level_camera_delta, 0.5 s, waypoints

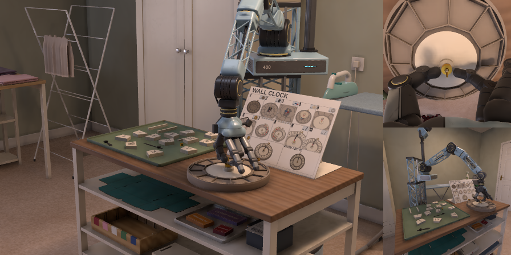R 132 652 1916, 1 100 -3, 50 -4 -87, 26, tips 0 -26 158, 30 124 157, 0 23 161, -30 125 157. Base. Camera 708, 0 26 97, 100 0 0

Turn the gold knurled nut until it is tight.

R500500502500388499501t500500500i500500501m500499500r500500500
